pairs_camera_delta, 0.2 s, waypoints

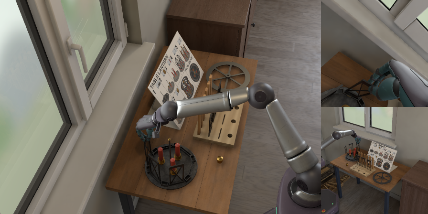R -62 135 1768, 6 64 77, -95 -21 25, 0, tips 15 39 125, 24 53 126, 6 54 124, -10 43 56, -22 42 51. Base. Camera 1631, -5 -64 -77

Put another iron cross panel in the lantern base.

position x=+1 y=+4 z=+4 rotation rx=+0.0 ry=+0.1 rz=-0.1 grip=-1 thumb thumb_x=+2 thumb_y=+14 thumb_z=-6 index index_x=-2 index_y=-8 index_z=-3 middle middle_x=+0 middle_y=-6 middle_z=-3 ring ring_x=+0 ring_y=+0 ring_z=+0 little little_x=+0 little_y=+0 little_z=+0 | base forward=+0 left=+0 turn_left=+0.0
